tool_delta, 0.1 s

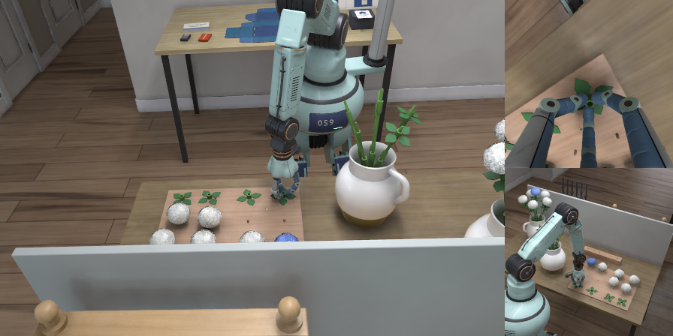R 44 911 1002, 0 100 0, 44 0 -90, 9, tips 0 -10 145, 12 6 145, -12 7 145. Base. Camera 930, -4 63 78, 100 6 0

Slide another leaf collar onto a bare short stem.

R500501494500500500491t500513493i485492491m517491489 B500500500
